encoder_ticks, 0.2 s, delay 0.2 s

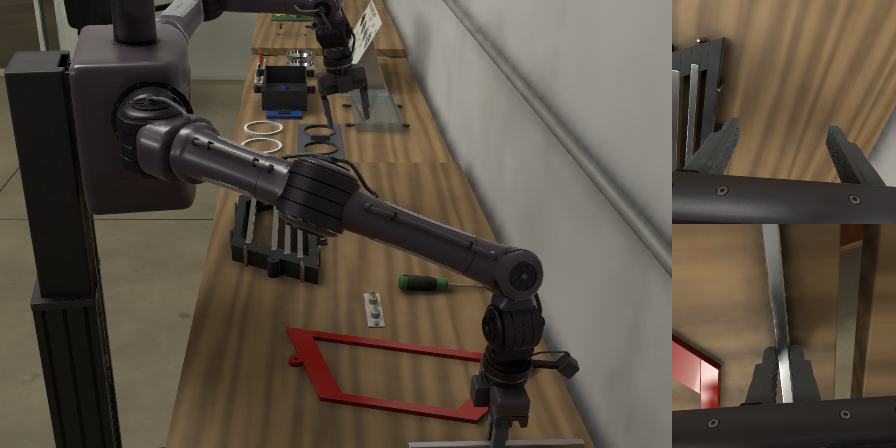R joints 89 50 -123 47 -64 22 101, 543 -526 26, 0 0 -100, -16 -99 0, 12. L joints 123 66 -120 94 -79 10 26, 523 395 220, 19 -4 -98, 98 0 19, 80. Torso joints 775. Base. Camera 95 -1364 845, 20 87 -45, 98 -21 2
3065,2614,654,2579,1320,2295,3202,12,3453,2800,681,3112,1150,2164,2342,80,775,0,0,2048

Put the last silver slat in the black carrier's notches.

3079,2622,655,2590,1308,2290,3199,0,3453,2801,681,3113,1149,2164,2342,80,775,0,0,2048
